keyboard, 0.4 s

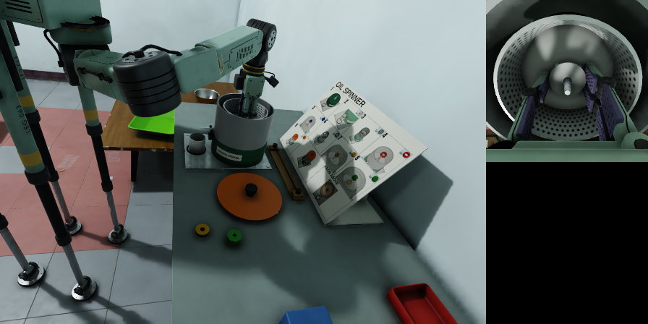R 67 374 734, 0 100 0, 28 0 -96, 48. Base. Camera 505, 10 59 80, 98 -17 0

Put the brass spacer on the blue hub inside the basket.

> z17
